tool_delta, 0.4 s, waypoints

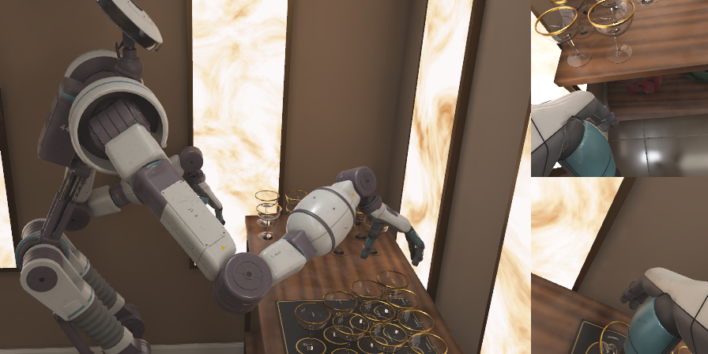R 382 835 1497, 0 100 1, 100 0 -9, 119, tips 21 -11 152, 30 128 154, 6 129 155. L -195 985 1907, -31 87 -39, -81 -46 -37, 119, tips 21 14 152, 30 -130 154, 6 -130 154. Base. Camera 1732, 1 38 93, 100 -4 0

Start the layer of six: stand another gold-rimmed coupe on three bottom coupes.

R646446480501500443500t500500500i500500500m500500500 L500500500i500500500m500500500 B500500500
